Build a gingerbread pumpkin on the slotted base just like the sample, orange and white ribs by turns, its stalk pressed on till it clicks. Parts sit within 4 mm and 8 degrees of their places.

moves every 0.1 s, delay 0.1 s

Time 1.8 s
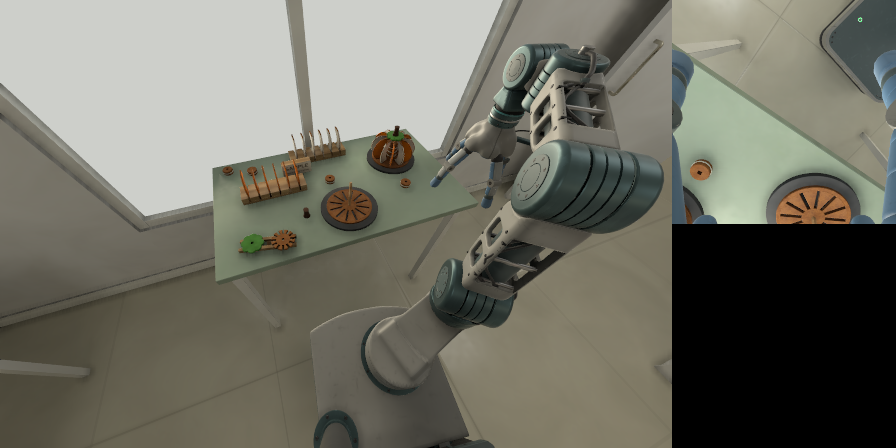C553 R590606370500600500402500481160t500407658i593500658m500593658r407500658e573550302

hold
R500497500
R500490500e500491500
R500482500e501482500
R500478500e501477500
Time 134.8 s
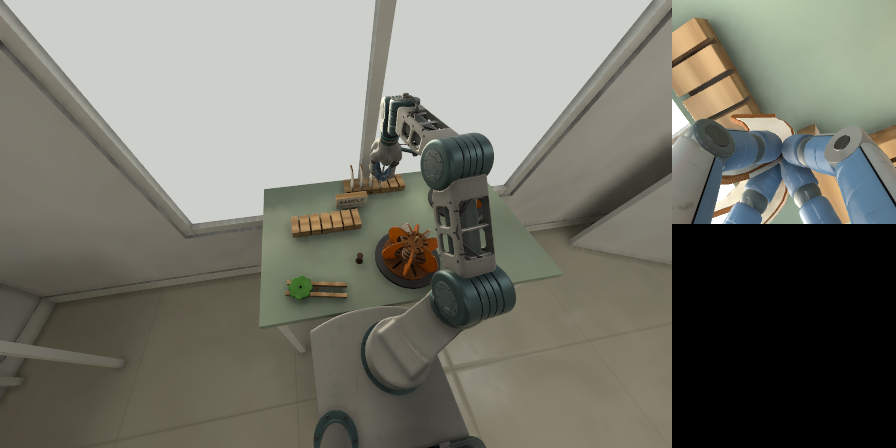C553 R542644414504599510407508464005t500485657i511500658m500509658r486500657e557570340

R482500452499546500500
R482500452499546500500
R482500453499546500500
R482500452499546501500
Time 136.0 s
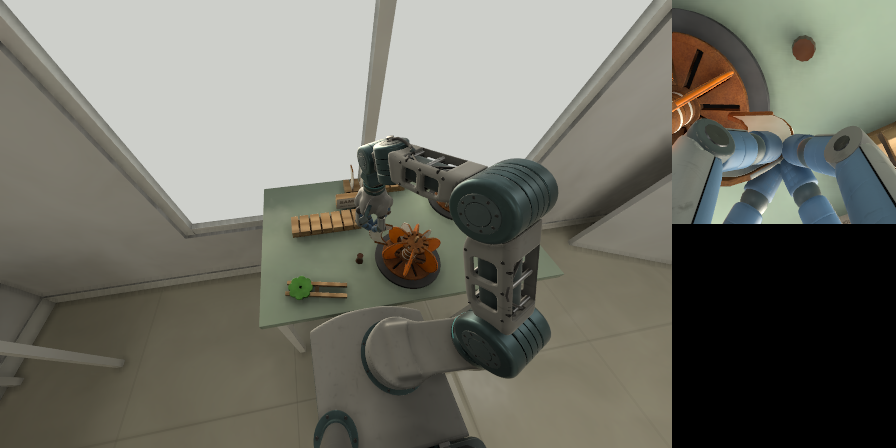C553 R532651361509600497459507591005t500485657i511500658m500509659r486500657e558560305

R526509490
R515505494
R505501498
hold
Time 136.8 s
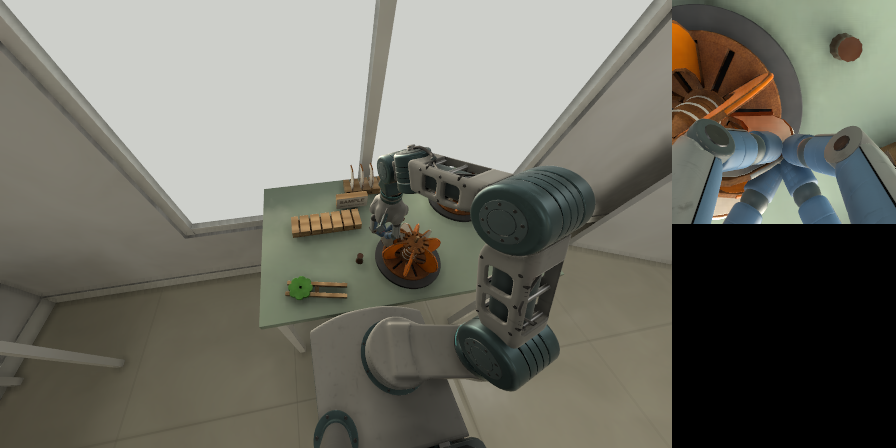C553 R541653358507600500461503592005t500485657i511500658m500509659r486500657e563558299

R504504499502500502500
R502506501
R501505499
R500505499
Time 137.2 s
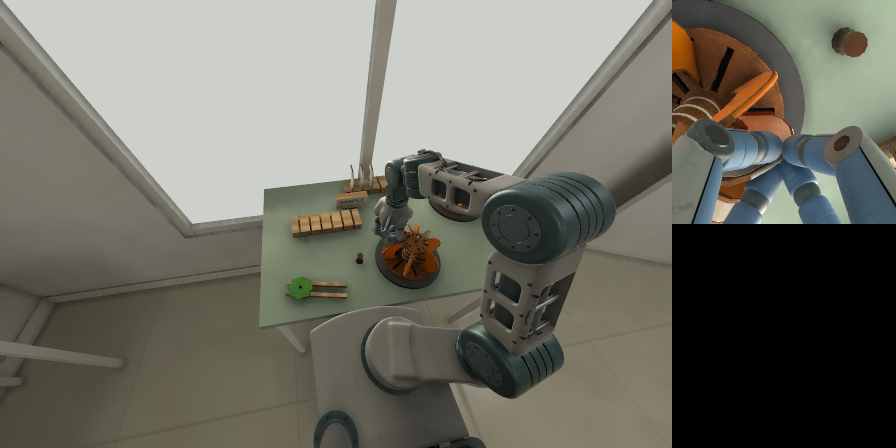C553 R543655358504600503461499592005t500485657i511500658m500509659r486500657e565557296

R499506500
R500505500
hold
R500500500
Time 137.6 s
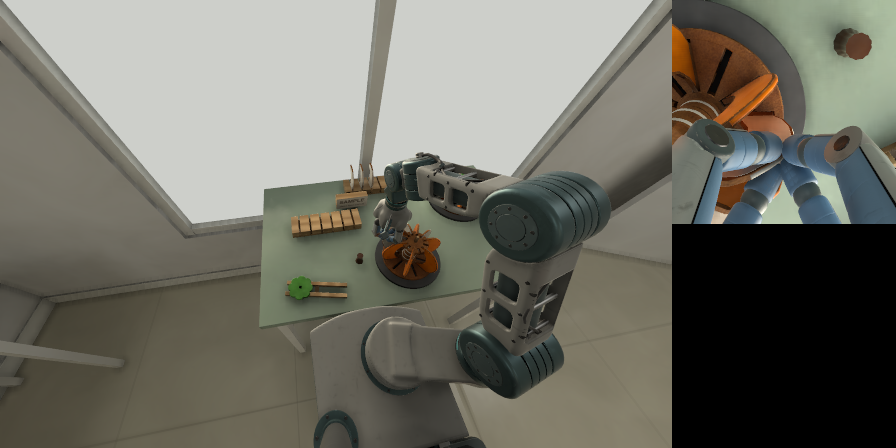C553 R543657357504600503461499592005t500485657i511500658m500509659r486500657e564557297

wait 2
R500501500
R500503500t500503499i493500497m500492496r505499498
Rt500501500i498500499m500497499r502500499
R500501500t500499500i501500500m500501500r499500500
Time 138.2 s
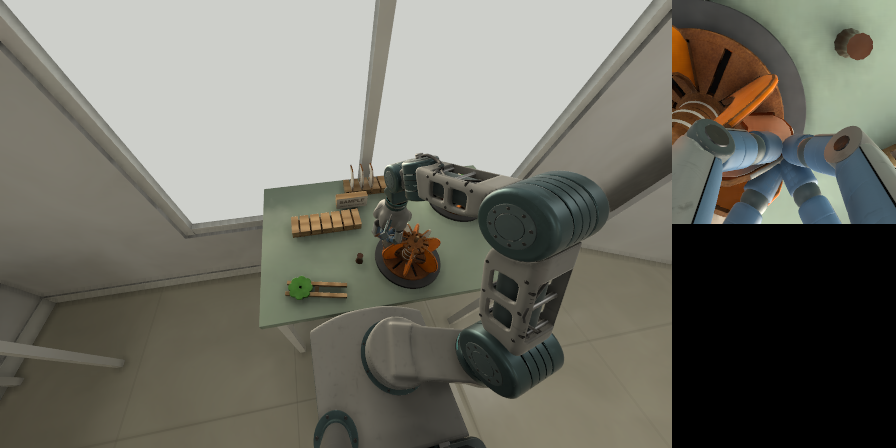C553 R543658357504600503461499592005t500485657i511500658m500509659r485500657e564557297

Rt500497500i503500500m500503500r497500500
Rt500495499i505500499m500505499r495500499
Rt500492500i508500499m500512499r493500500
Rm500510499
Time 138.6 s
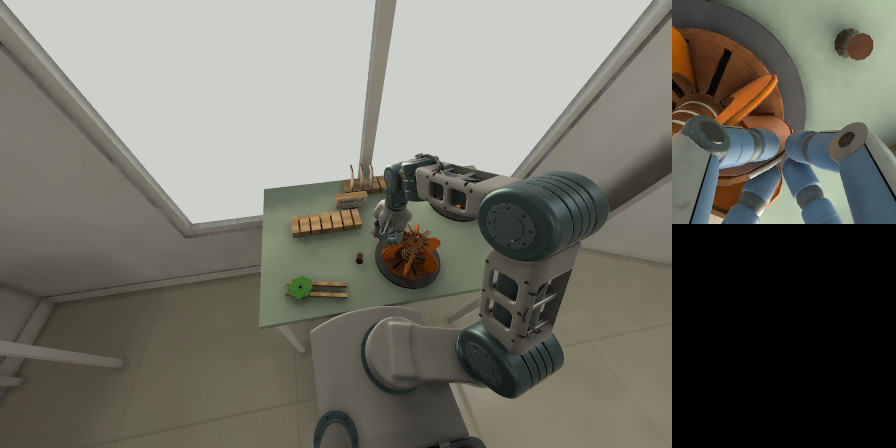C553 R543658357504600503461499592013t500481656i515500658m500513659r482500657e564557297

Rt500497501r498500500
R501498500r499500501
R501488500r499500501
R500478502t500499501
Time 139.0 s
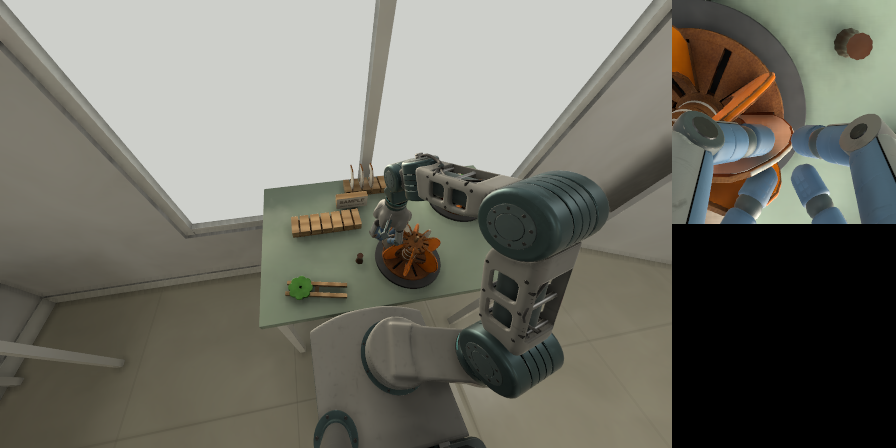C553 R543657357504600503461499592025t500477657i521500658m500521658r479500657e564557297

R499473511500502500500t500502500e501500498
R499475524500506501500t500501500i501500500
R499485541500515502500t500501500
R498495555501522503500
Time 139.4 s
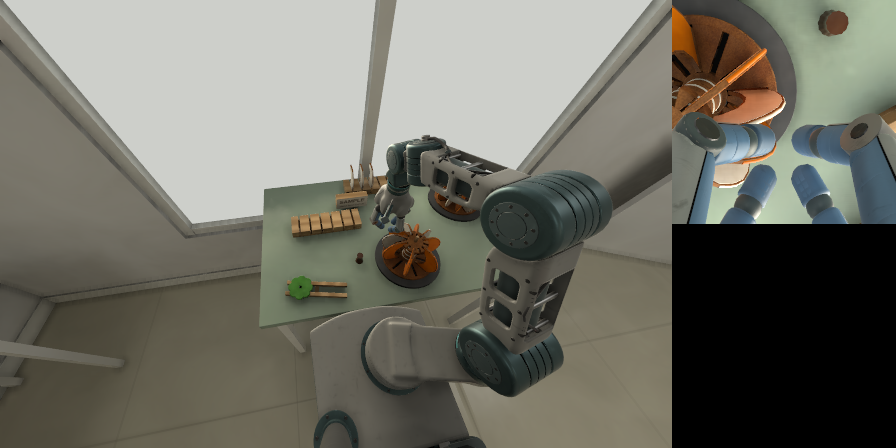C553 R543646365503600503467498594025t500478657i522500658m500522658r478500658e565557298

R497501562501527503500
R497501562502529503500
R497501562503529503500
R498501562503529503500e494524549
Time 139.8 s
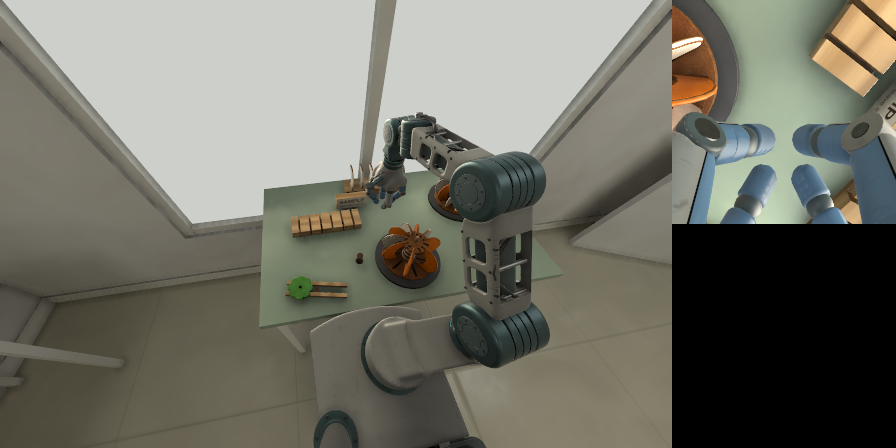C553 R541646389500600504506497600025t500478658i522500658m500522658r478500658e563564317

R498501562503530503500e493526548
R497501562504529503500e491526548
R497501561504525502500
R497502556504520501500
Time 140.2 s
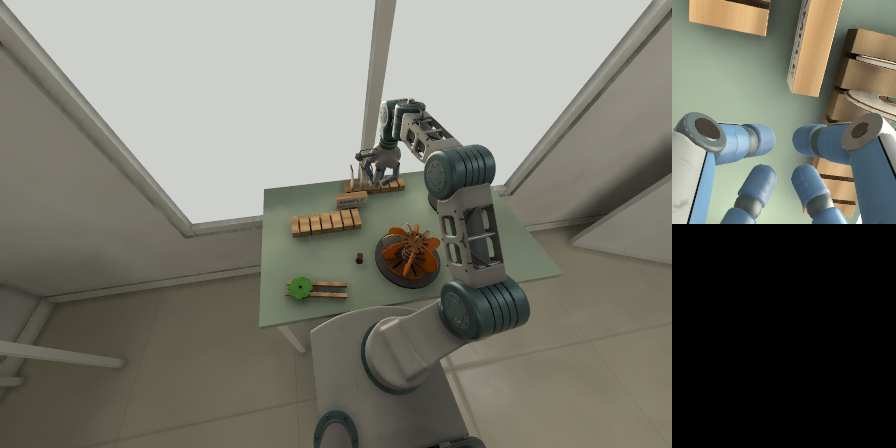C553 R540646415498600507546495589025t500478658i522500658m500522658r478500658e560575338

R498507542503512501500
R498511527502505500500
R500508513
hold
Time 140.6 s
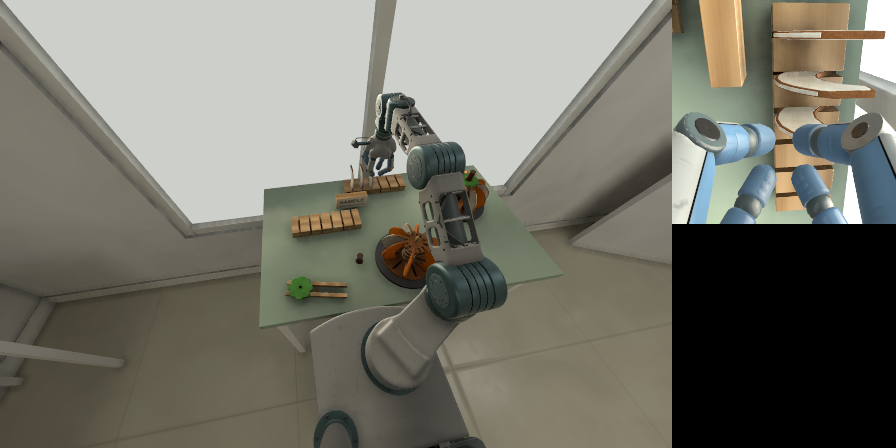C553 R539649431499600509558493581025t500478658i522500658m500522658r478500658e555583353

hold
hold
hold
R499510500
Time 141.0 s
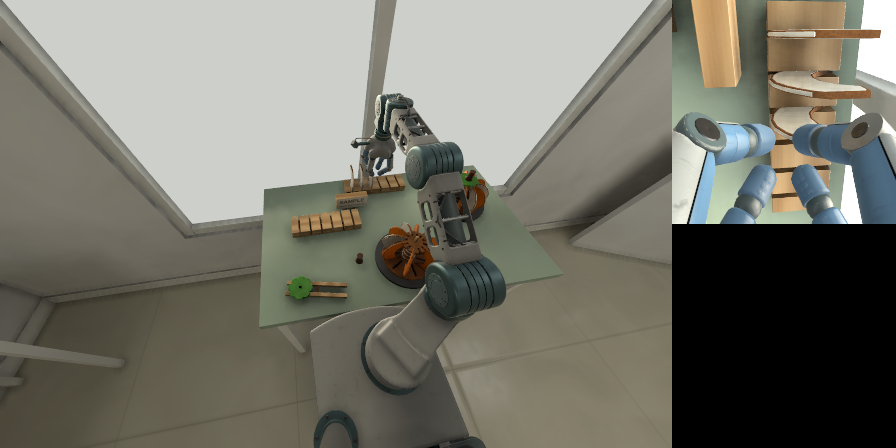C553 R539649431499599510558492581025t500478658i522500658m500522658r478500658e555583354

R499519500500500501500t500505500i494500500m500494500r506500500
R499523500
R500519500t500506500i494500500m500494500r506500500
R499511499501500500500t500506500i494500500m500494500r506500500
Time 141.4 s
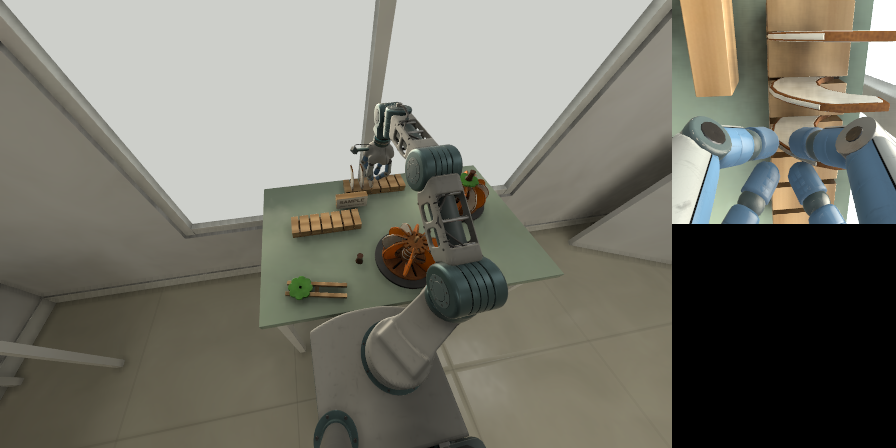C553 R539657431498599510559493581016t500482658i518500658m500517658r483500658e555585354

Rt500506500i494500500m500494500r506500500
R500500500t500506499i500500499m500499499r506500499
Rt500506500r506500500
Rt500506500r506500500
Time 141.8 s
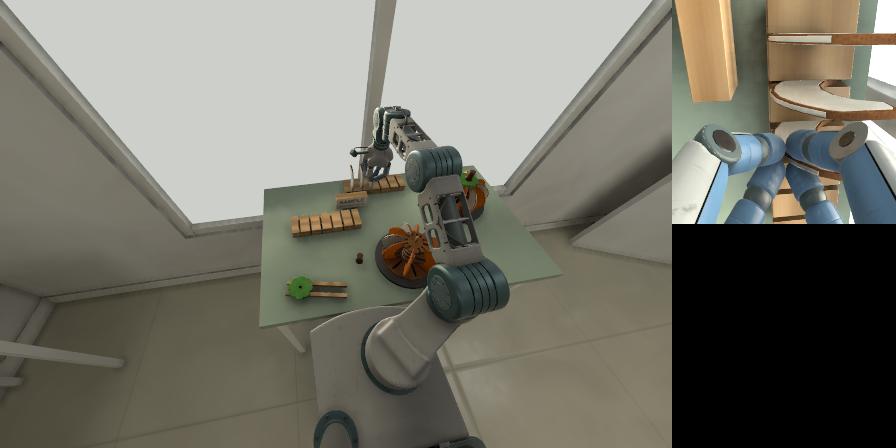C553 R539658431498599511559492581008t500488658i516500658m500515659r488500658e555586354

Rr506500499
Rt500503497i494500498m500493497r506500496
Rt500506495i490500496m500489495r510500493
Rm500490496
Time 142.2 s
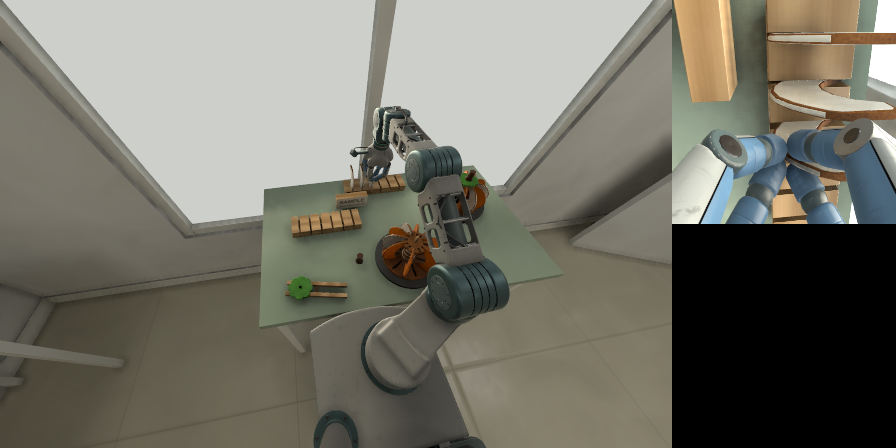C553 R539659431498599511559492581006t500490658i516500657m500515658r490500659e555586354

R500498500r509500495
R500488499e501500497
R500476495t500504498i495500498m500494497r506500497
R501469483500502500500
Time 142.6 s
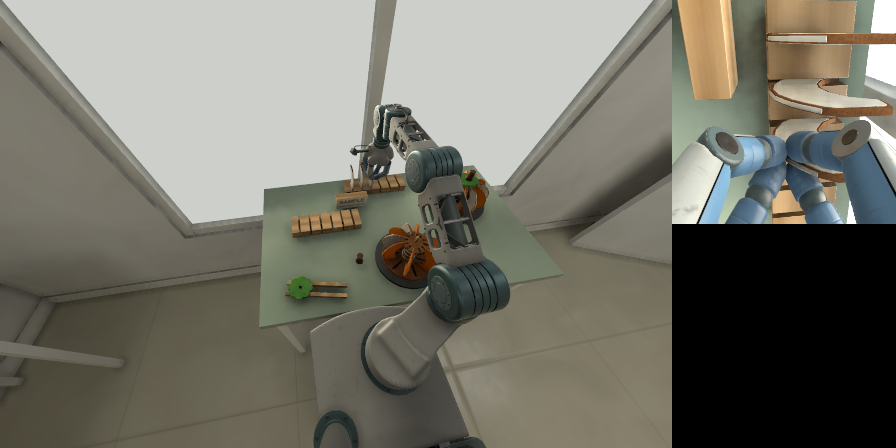C553 R539655431498599511559492581005t500490657i515500657m500514658r490500658e555586354

R500467470499505500500
R501466456499511500500
R500467447499517500500i493500497m500493497r507500496
R500470441499520501500t500505498m500492497r508500496
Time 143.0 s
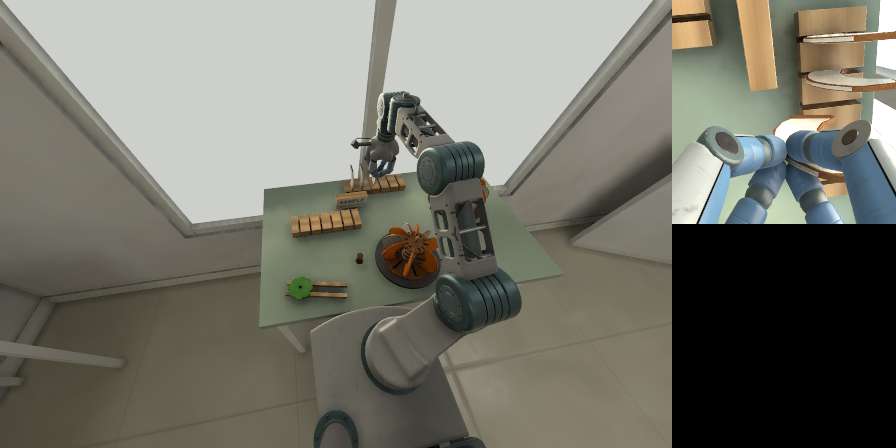C553 R539642417499599511567492574005t500490657i515500657m500514658r490500658e557576343

R500474438499522501500t500505497i492500496m500491496r509500495
R501480436499522500500e507476443
R500486435498522500500e507480444
R500491434498522501500e508482444
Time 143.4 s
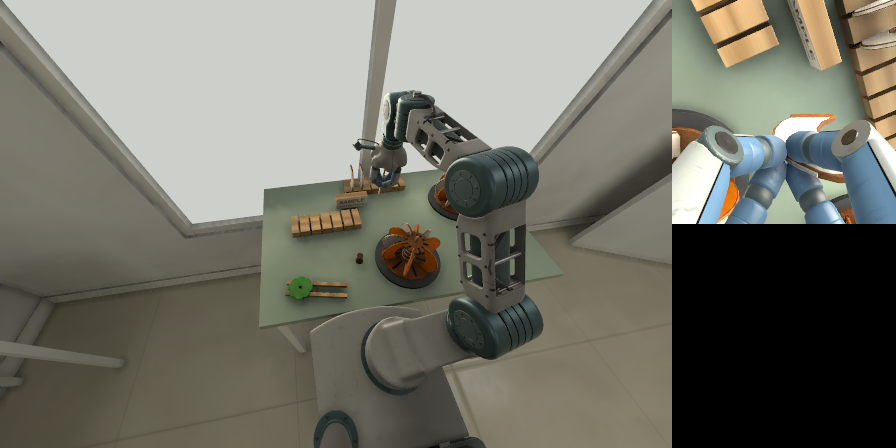C553 R540632391502599511586493550005t500490657i515500657m500514658r490500658e561564319

R501493434498522501500
R500494433498522500500
R499494434499522500500e513480448
R500494434499522501500e520480451
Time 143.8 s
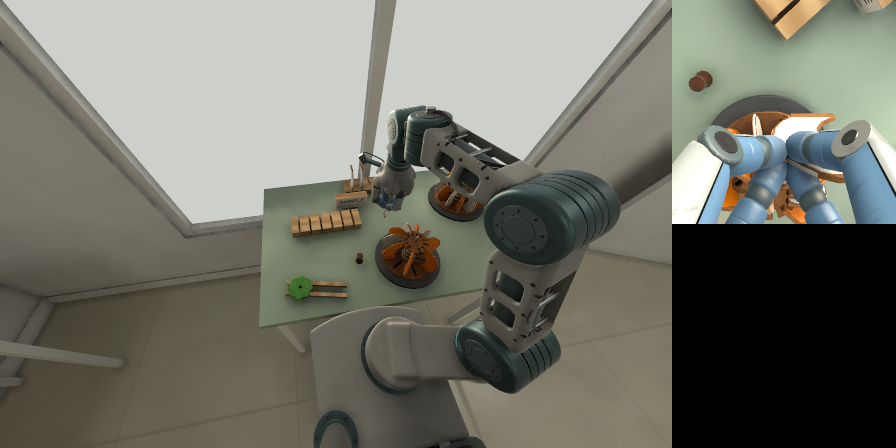C553 R540629364504600509598494521005t500490657i515500657m500514658r490500658e564556295

R501495434498522501500e526485455
R502501437498518501500e529492462
R502509445498512500500e530497471
R504523466498506500500e521500487
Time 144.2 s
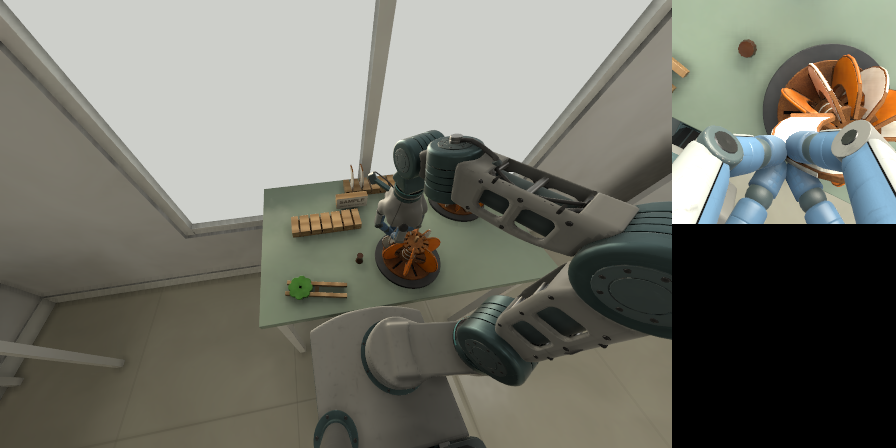C553 R541628337505600508600495493005t500490657i515500657m500514658r490500658e575549275

R506536487e506500501
R506543501
R506543504
R506539505500500500500
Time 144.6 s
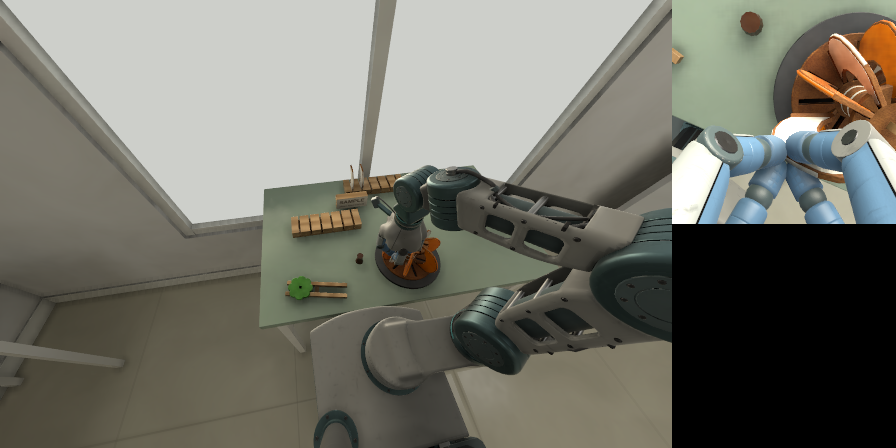C553 R543643332506600506599495490005t500490657i515500657m500514658r490500658e579549274

R505532505
R503518503
hold
Rt500505498i493500497m500493496r507500496
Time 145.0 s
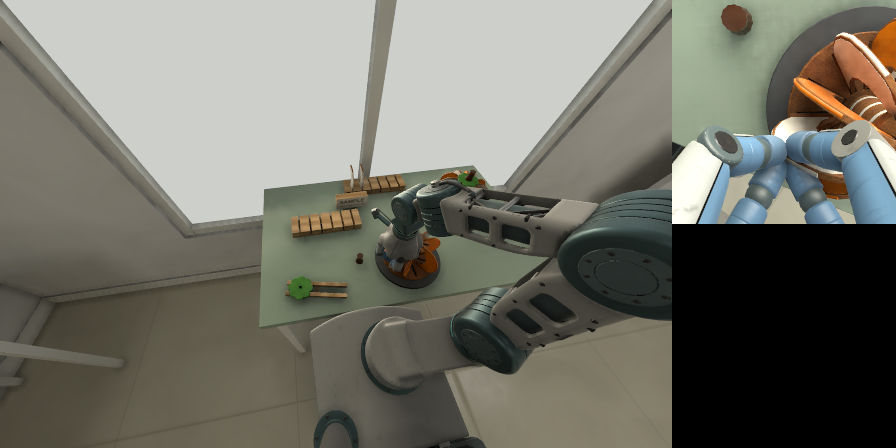C553 R545654333506600506599495490005t500490657i515500657m500514658r490500658e574549279

Rt500504499i495500498m500494497r506500497
R500500500
R502501501500499499500t500504498
R505502503498497498500i494500497
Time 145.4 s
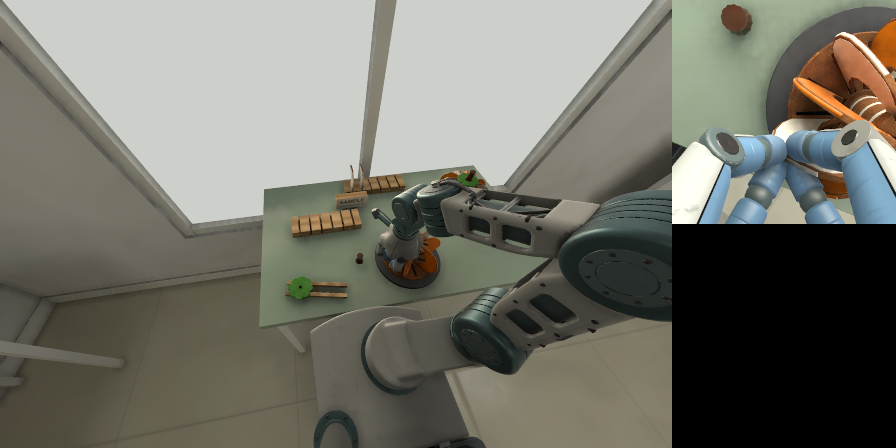C553 R545654333506600506599495490005t500490658i515500658m500514658r490500658e575549279

R506503504498496498500
R503503503
R501504501
R500506500
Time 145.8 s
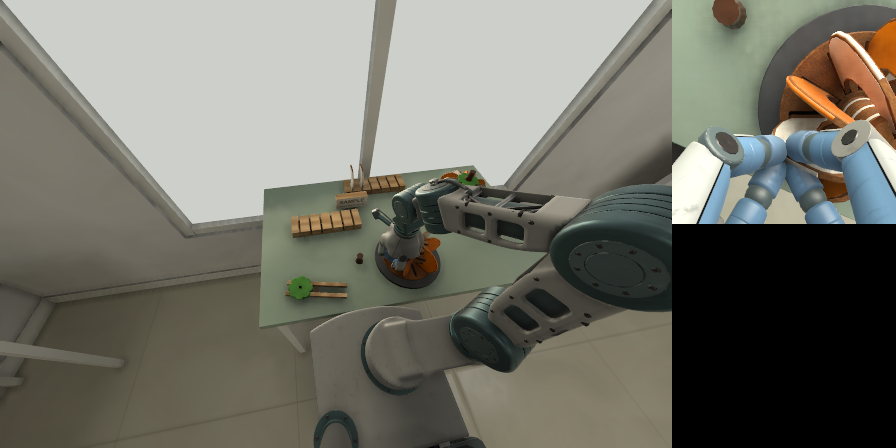C553 R546655334507600504600493494005t500490657i515500657m500514658r490500658e574549281

R500506500
hold
hold
hold
R500502500
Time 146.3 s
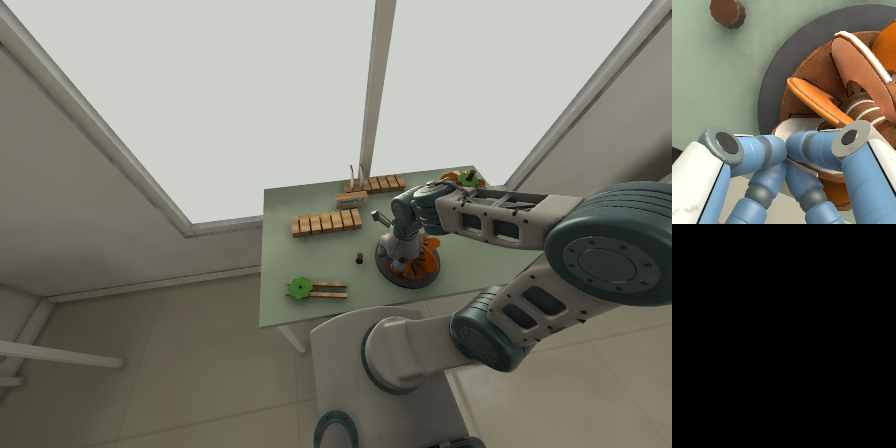C553 R547657334508600504600493494005t500490657i515500657m500514658r490500658e573549282

R500504500
Rt500500499i497500498m500497498r502500498
R500501500t500494500i502500499m500503499r495500499
Rt500490500i506500500m500507500r490500500
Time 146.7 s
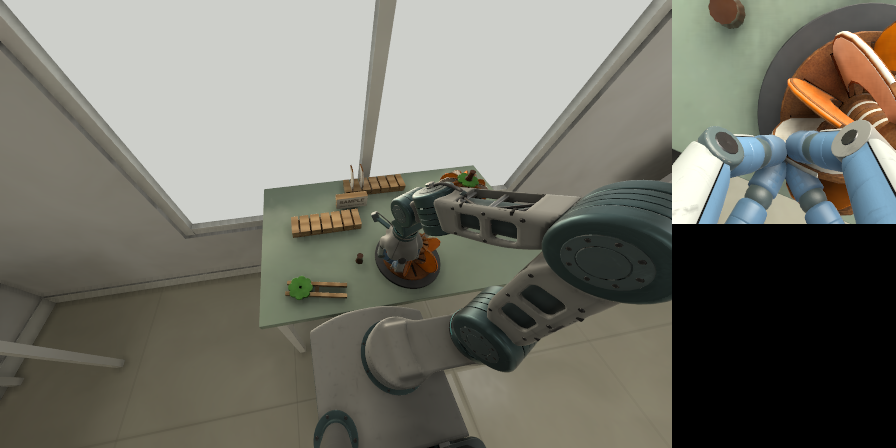C553 R547658334508600504600493494006t500489657i515500657m500514658r489500658e572550283

Rt500491500i506500500m500507500r490500500
hold
Rm500502500
Rr499500500
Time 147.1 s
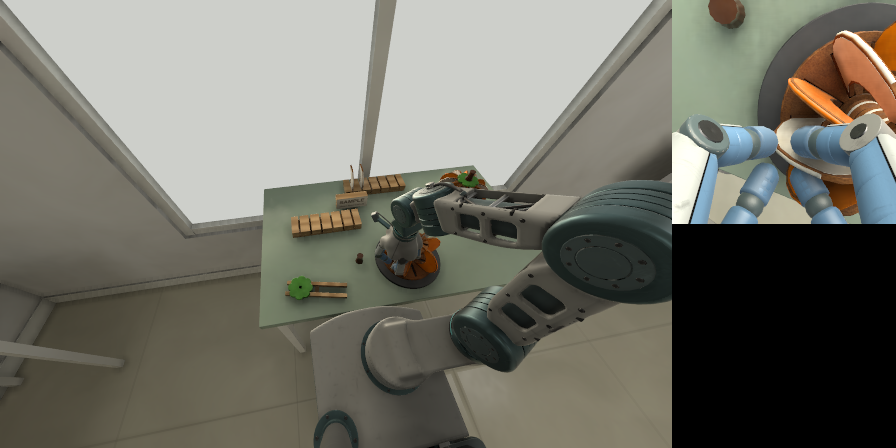C553 R547658334508600504600493494022t500480657i521500657m500521658r480500657e572550283

R500498500
R500487500
R499475501
R498467508500498500500
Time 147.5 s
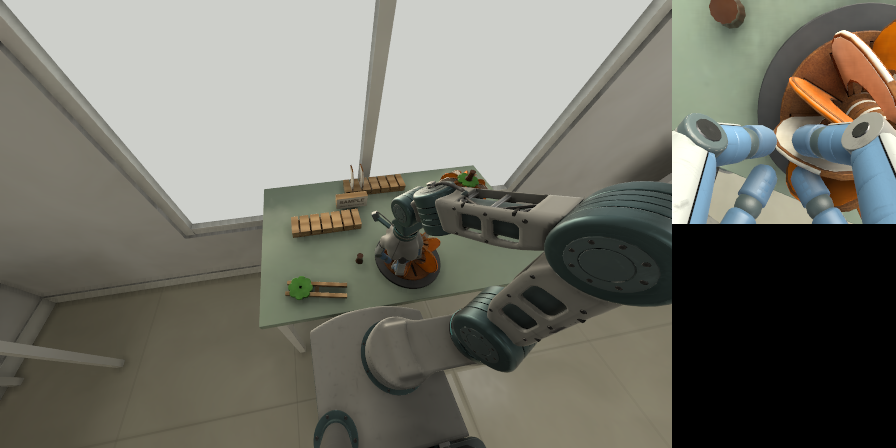C553 R547656334507600504600493494023t500479657i522500657m500521658r479500657e573549282

R497466518499495500500t500499500m500501500r499500500
R493477537499489500500
R490491554500484500500
R489500563501481499500
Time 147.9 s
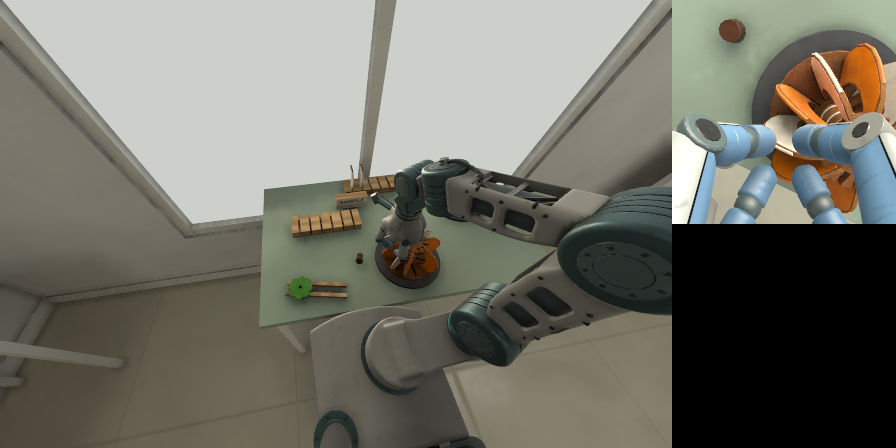C553 R545643342506600505600493502024t500478657i522500657m500522658r478500657e574549283

R489501563501480499500
R489500562502479500500
R489500563502479500500
R489501563502480500500e483517547
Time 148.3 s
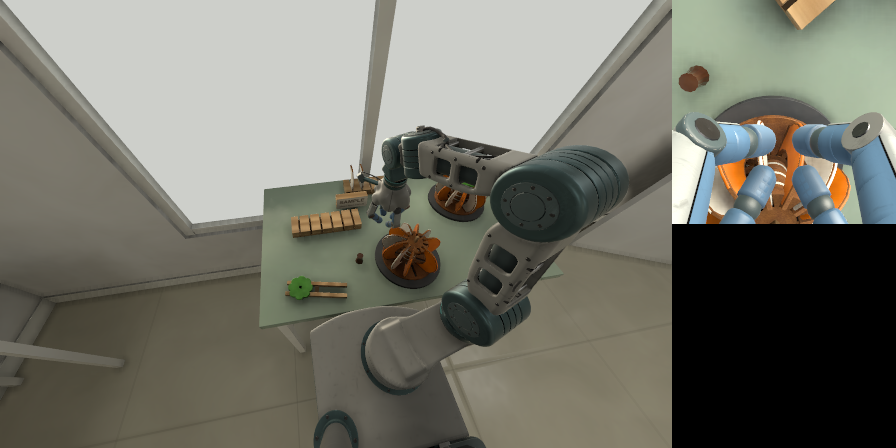C553 R540643368505600507595493530025t500478657i522500657m500522658r478500657e565552303

R488501563501480500500e483518548
R489500562502479500500e484519548
R488500564502479500500
R489501563502480500500
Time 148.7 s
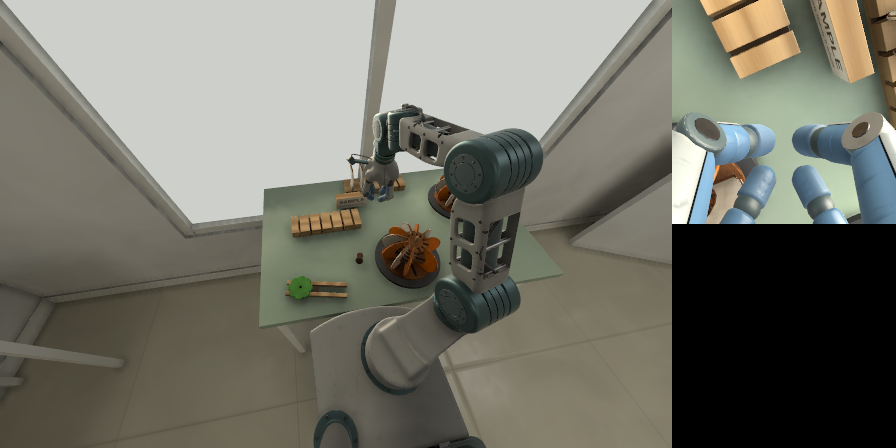C553 R535643394502600509582493556025t500478657i522500657m500522658r478500657e558558323

R489501563501480501500
R489501561501483501500
R490503555502487500500
R493512535502492500500
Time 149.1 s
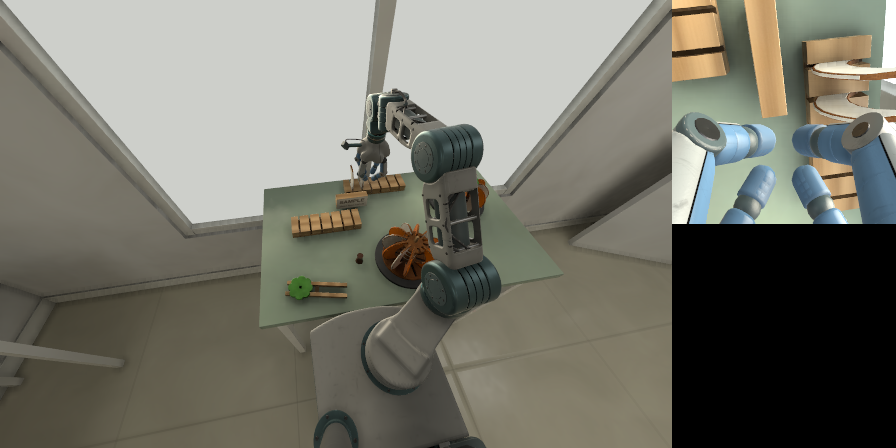C553 R531643420499600509564494577025t500478657i522500657m500522658r478500657e551569345

R497520515
R501515503
R500506500
R499501500
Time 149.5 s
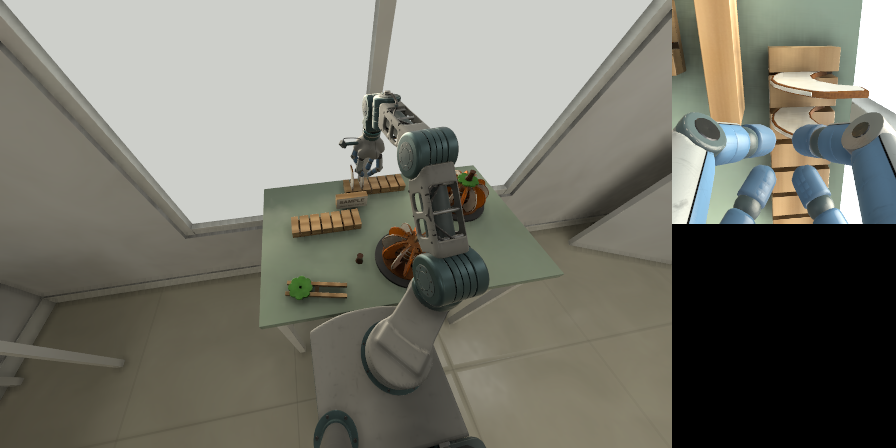C553 R529649429498599510558493581025t500478657i522500657m500522658r478500657e548575353

hold
hold
hold
R500510500
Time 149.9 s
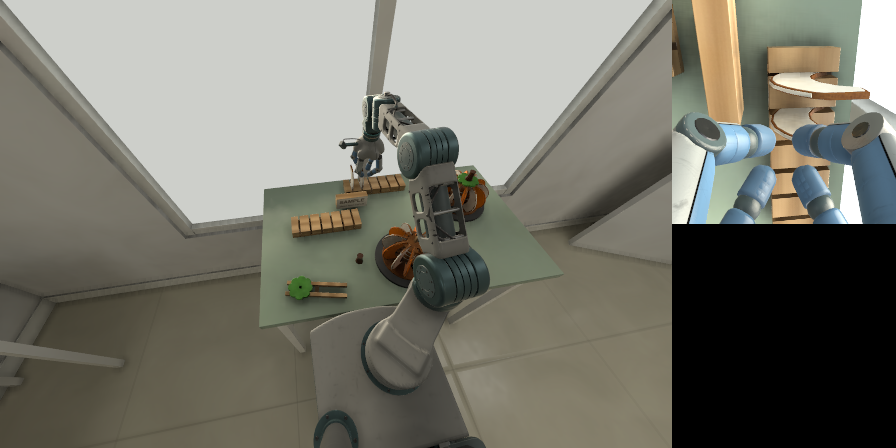C553 R529649429498599511558492581025t500478657i522500657m500522658r478500657e548575353

R500520501t500505500i496500500m500495500r505500500
R500524501499500500500e501511504
R500520500i496500500m500495500r505500500
R500512499t500505500i495500500m500495500r505500500
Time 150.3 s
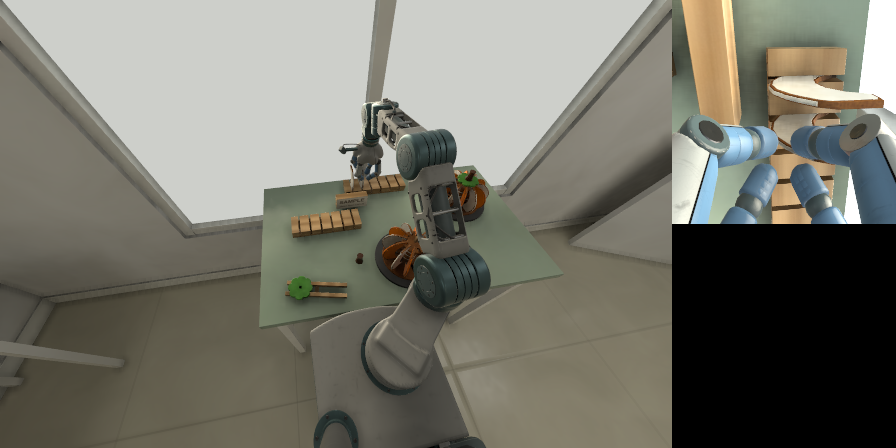C553 R529655430498599510559493581019t500482657i519500657m500519658r481500658e548577354

Rt500505500m500495500r505500500
Rt500505500i495500500m500495500r505500500
Rt500505500i501500500m500500499r505500500
Rt500505500r505500500
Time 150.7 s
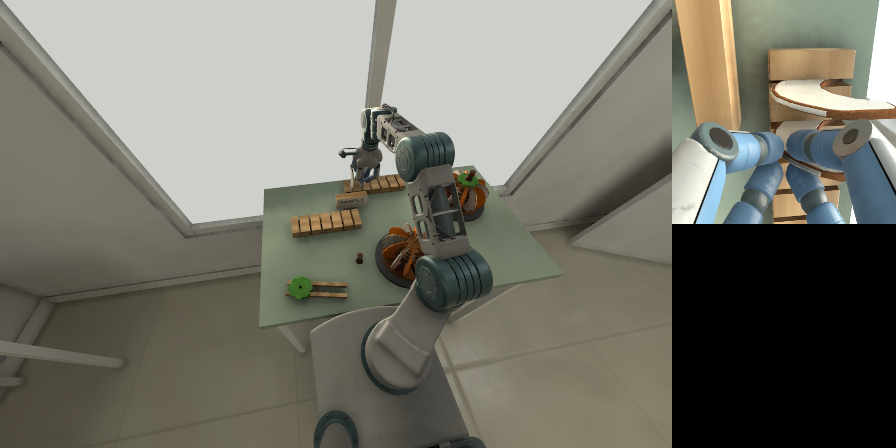C553 R529658430498599510559493581009t500487657i516500658m500515658r486500658e548578355

Rt500505500r506500500
Rt500505500r506500500
Rt500503498i495500498m500495498r506500497
Rt500505496i492500496m500492497r508500494
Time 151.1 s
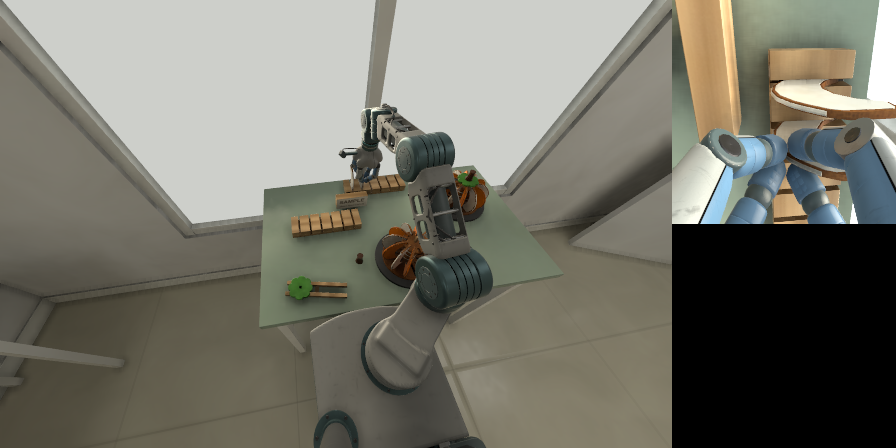C553 R529659430498599510559493581007t500490659i517500658m500516657r489500659e548578355

R500498500i491500496m500491496r509500493
R500487500m500493497
R501475498t500505497
R502464493r508500496
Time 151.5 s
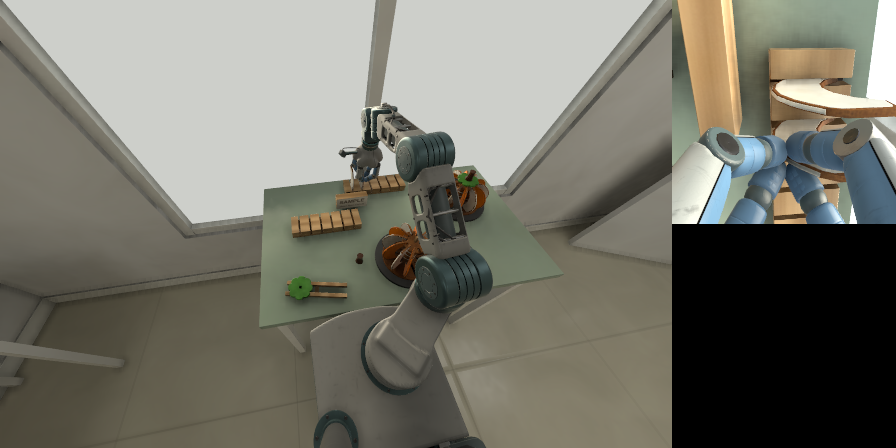C553 R529657429498599510558493581005t500490657i515500657m500514657r489500657e548578354

R505457486
R508450478
R511447470
R515453460e516475462
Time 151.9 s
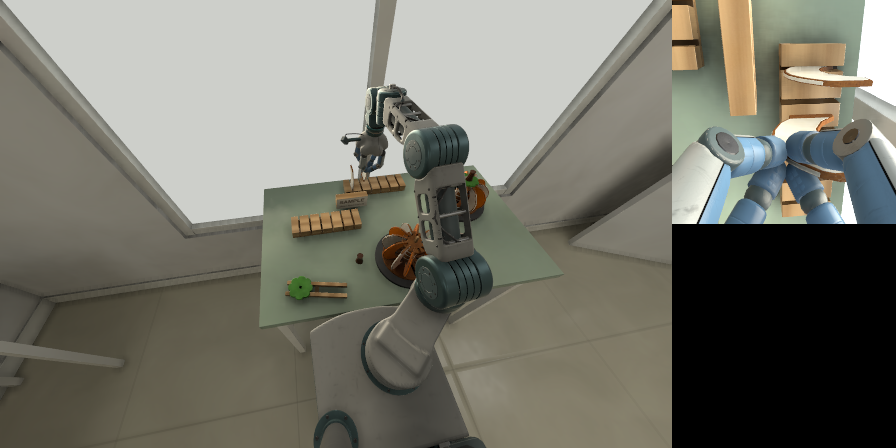C553 R531639424498599510558493581005t500490657i515500657m500514657r489500657e550569348

R518463451e521476453
R521478443m500493497
R522490439498499500500
R523498437
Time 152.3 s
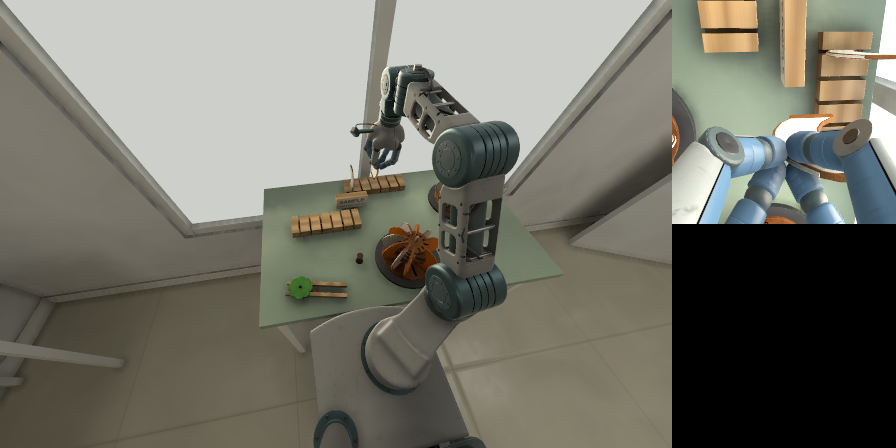C553 R538623405498599511559492581004t500490657i515500657m500514657r489500657e559558328

R523500437
R523500436
R523500437
R523501437
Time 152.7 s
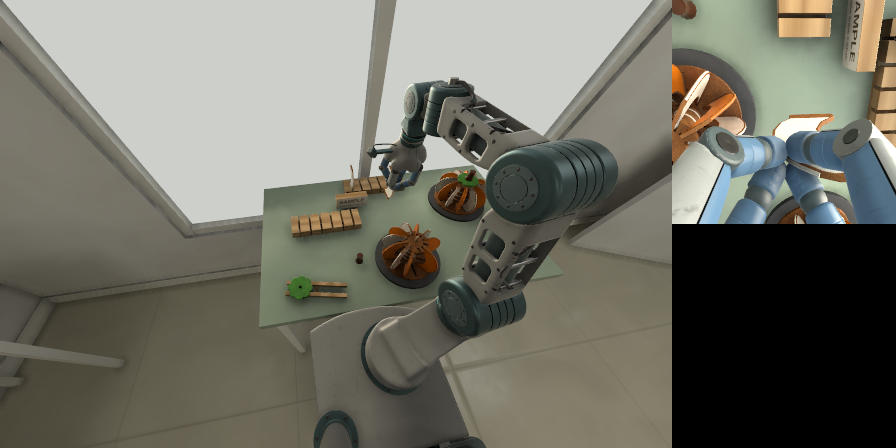C553 R548623379498599510558493581004t500490657i515500657m500514657r489500657e568551303

R523501437
R523500436498500500500
R524500436
R523502437
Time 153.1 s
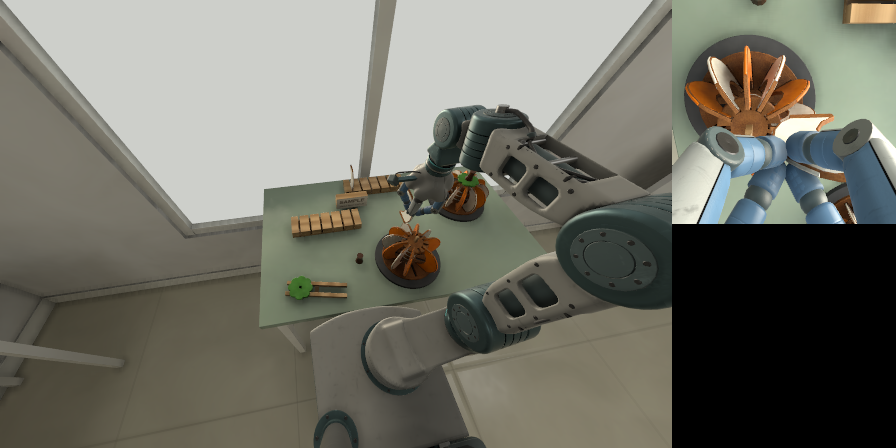C553 R557623353498599510558493581004t500490657i515500657m500514657r489500657e577549277

R523504438e507506438
R521511443e501506444
R517519452
R510531474
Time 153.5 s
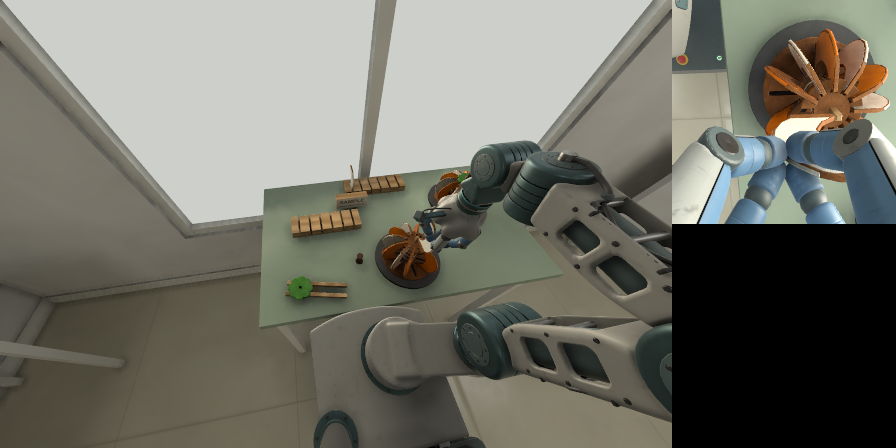C553 R567625328498600510558493581004t500490657i515500657m500514657r489500657e580552251

R504539494
R500544506e494490521
R499543509e491487529
R498538507e490491529
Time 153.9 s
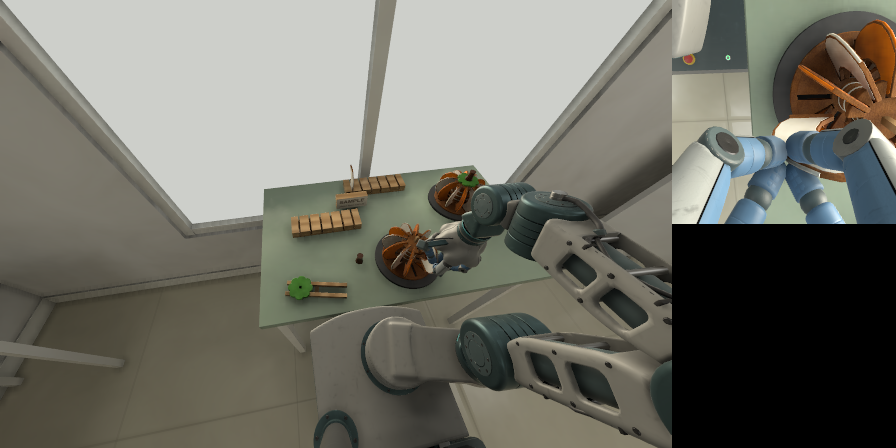C553 R569640322498600508558494581004t500490657i515500657m500514657r489500657e579552248

R499532507e492496524
R499519505e495499515
hold
Ri494500498
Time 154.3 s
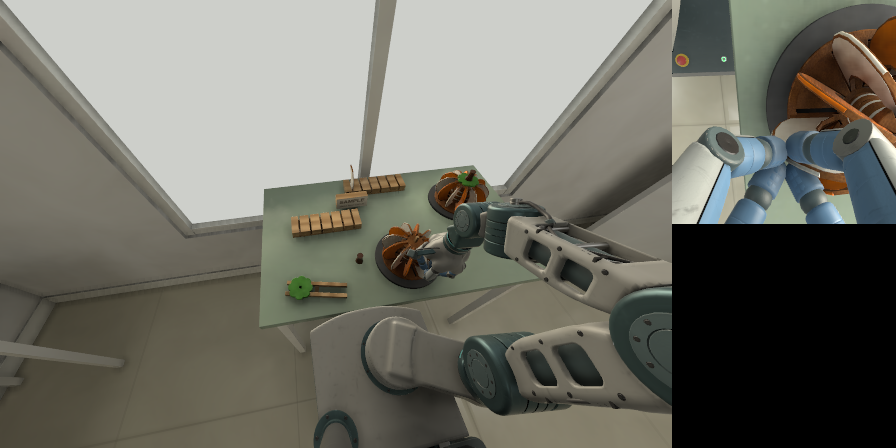C553 R569653324498600508558495581004t500490657i515500657m500514657r489500657e575549259

hold
R500500500
R500501501500499500500i493500497
R499503505
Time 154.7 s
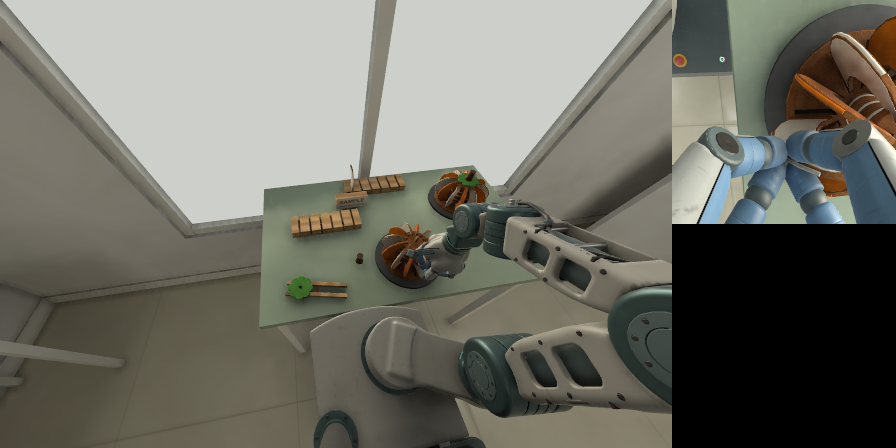C553 R569653324498600508558494581004t500491657i515500657m500514657r489500657e575549259

R499504506501499500500
R499504504
R500504500
R500506500
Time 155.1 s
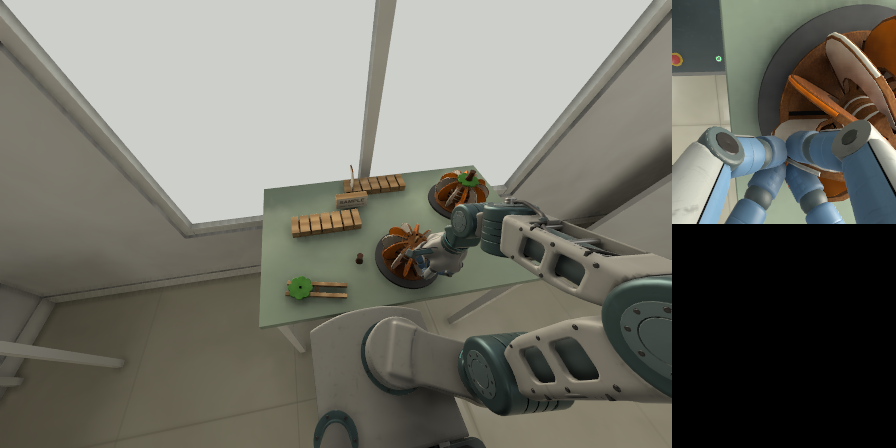C553 R569655326498600509557494582004t500491657i515500657m500514657r489500657e575549261

R500505500
R500503500
hold
hold
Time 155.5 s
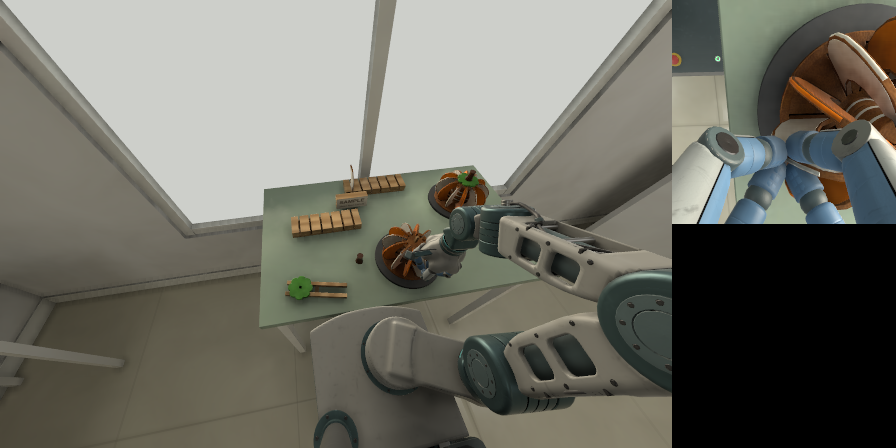C553 R569657326498600509557494582004t500491657i515500657m500514657r489500657e575549262

hold
R500496500
R500492500
R500491500
R500493500
